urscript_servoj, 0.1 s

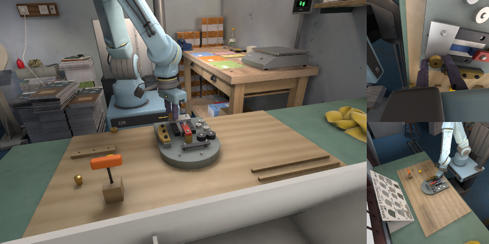R joints 14 27 44 132 -45 38 -64, 397 133 77, 0 0 -100, 93 38 0, 30. Torso joints 506. Camera 1021 46 349, -88 19 -44, 23 97 -4
servoj([0.2465, 0.4781, 0.7636, 2.3070, -0.7940, 0.6584, -1.1202])
rq_move(149)
set_torso([0.506])

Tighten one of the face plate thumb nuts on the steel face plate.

servoj([0.3367, 0.5215, 0.8657, 2.2981, -0.8959, 0.7124, -1.5371])
